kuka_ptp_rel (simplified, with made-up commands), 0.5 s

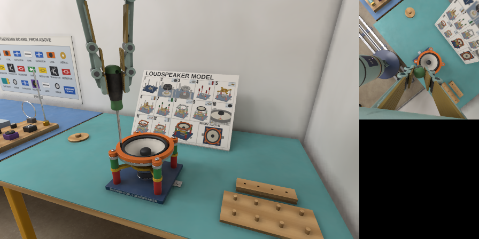R joints 38 8 123 8 48 -87, 465 -300 298, 9 6 -99, 68 -74 2, 33. Torso joints 19. Camera 95 -565 375, 89 27 -36, 30 -95 2

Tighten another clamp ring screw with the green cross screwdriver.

PTP_REL {A1 -2.57, A2 1.46, A3 -2.10, A4 -1.92, A5 4.96, A6 -39.31}
GRIP(23.7)
